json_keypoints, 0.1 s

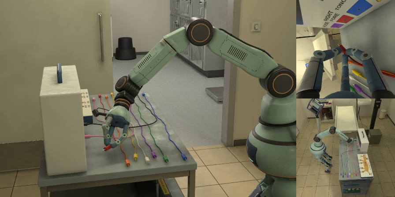R 617 231 58, 21 77 -61, -48 -46 -74, 10, tips 0 -19 147, 9 4 146, -9 4 146. Base. Camera 446 1472 621, 3 -95 -30, -100 -2 -1
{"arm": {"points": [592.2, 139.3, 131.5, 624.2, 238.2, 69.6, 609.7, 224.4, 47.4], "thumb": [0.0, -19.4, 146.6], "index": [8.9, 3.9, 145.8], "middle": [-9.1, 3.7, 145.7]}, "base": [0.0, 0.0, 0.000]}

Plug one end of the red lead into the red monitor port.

{"arm": {"points": [585.5, 142.4, 129.9, 625.6, 235.7, 65.2, 613.9, 228.6, 50.7], "thumb": [0.0, -18.9, 146.6], "index": [0.9, 3.3, 142.7], "middle": [-1.0, 2.2, 141.9]}, "base": [0.0, -0.1, 0.000]}
